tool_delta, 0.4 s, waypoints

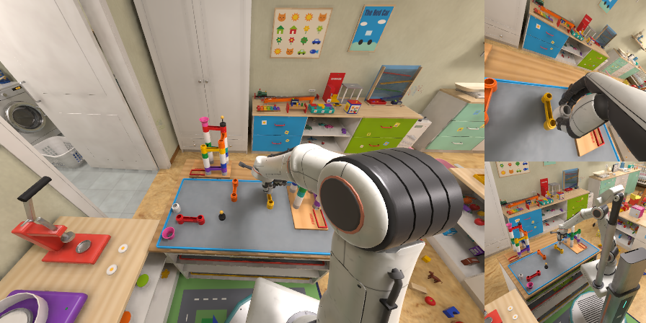R 141 681 544, 0 100 0, 58 0 81, 29, tips 21 42 176, 33 92 178, 8 92 177, -14 61 79, -31 60 72. Base. Camera 1633, 0 68 74, 100 0 0

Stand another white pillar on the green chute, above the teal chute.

R403555417499499522485t501510497i499493498m500495499r500500500l501499501 B500500500
